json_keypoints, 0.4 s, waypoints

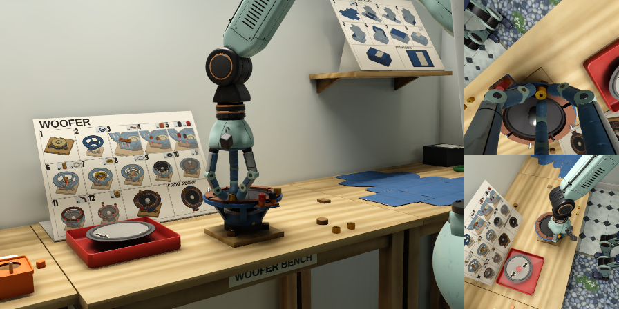R 424 205 115, 1 0 -100, 94 33 1, 22, tips 0 -19 146, 16 10 147, -17 9 147. Base. Camera -349 746 321, 81 -57 -14, -58 -82 -3
{"arm": {"points": [422.9, 205.1, 234.5, 403.7, 198.1, 114.4, 443.5, 212.1, 114.7], "thumb": [0.0, -19.0, 146.3], "index": [16.4, 9.9, 146.8], "middle": [-16.6, 9.4, 146.7]}, "base": [0.0, 0.0, 0.000]}

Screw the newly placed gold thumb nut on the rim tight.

{"arm": {"points": [423.0, 204.8, 234.3, 415.6, 185.7, 114.2, 431.6, 224.8, 114.4], "thumb": [0.0, -18.4, 146.2], "index": [16.6, 10.3, 146.8], "middle": [-16.7, 9.6, 146.7]}, "base": [-0.1, -0.2, 0.000]}
